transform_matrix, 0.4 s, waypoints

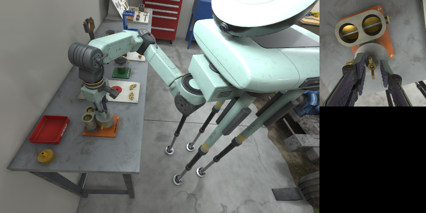R 613 -18 1007, 0 0 -100, -54 -84 0, 26. Base. Camera 529 386 1500, -24 -60 -77, -96 25 11
matrix: 0.842 -0.540 0.000 0.613 -0.540 -0.842 -0.002 -0.018 0.002 0.002 -1.000 1.007; gripper: 0.026
base: 0.000 0.000 0.000

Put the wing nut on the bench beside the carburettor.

matrix: 0.842 -0.539 -0.001 0.613 -0.539 -0.842 -0.003 -0.018 0.000 0.003 -1.000 1.007; gripper: 0.008
